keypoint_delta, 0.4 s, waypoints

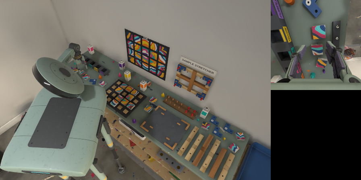R -548 1081 1174, 0 100 -1, -74 0 -68, 62. Base. Camera 1162, -3 77 64, 100 4 0

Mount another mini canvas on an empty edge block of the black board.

R470528521495500507505500497 B500500500
